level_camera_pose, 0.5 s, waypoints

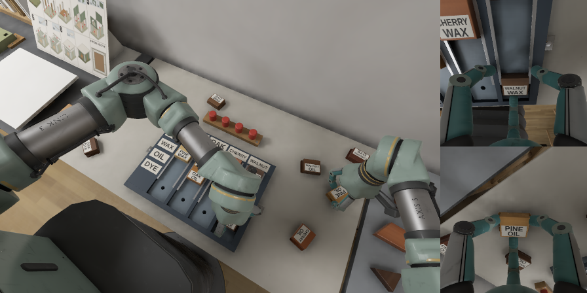R 333 633 180, 0 100 0, -100 0 1, 45, tips 0 -33 147, 29 20 146, -21 12 145. L 19 617 120, 0 100 0, 100 0 -4, 69, tips 0 42 146, 37 -22 147, -36 -21 147. Base. Camera 655, -2 88 47, 100 2 0
R583658295500600500400500501045t500500500i500500500m500500500 L505654280500600500600500496069t500500500i500500500m500500500 B500500500

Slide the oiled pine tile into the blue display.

R583658295500600500400500501031t500513497i488486495m507496498 L516654300500600499600500498067i499501500m500500499
